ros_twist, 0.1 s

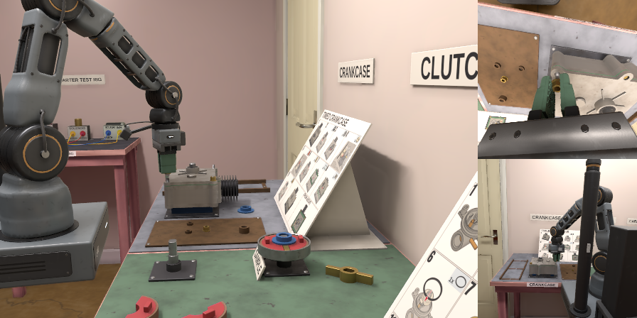R 335 203 128, 0 0 -100, -21 98 0, 12. Base. Camera 315 -974 354, 17 97 -17, 98 -18 -2

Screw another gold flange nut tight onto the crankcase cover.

twist: {linear: {x: -0.003, y: 0.002, z: -0.003}, angular: {x: 0.00, y: 0.00, z: 0.00}}
gripper: {position: 0.007}
cmd_vel: {linear: {x: 0.000, y: 0.000}, angular: {z: 0.00}}
